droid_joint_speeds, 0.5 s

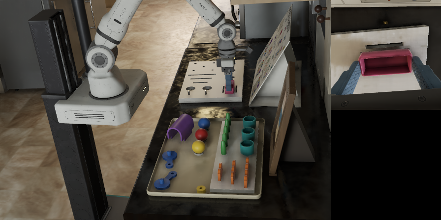R joints -13 30 112 -1 37 7, 537 108 50, 0 -1 -100, 11 -99 1, 79. Torso joints 563. Base. Camera 870 -1665 939, -29 83 -48, 96 27 -11

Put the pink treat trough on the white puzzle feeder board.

[0.00, 0.04, 0.01, 0.00, -0.05, 0.00, 0.37, 0.000, 0.000, 0.000, 0.000]
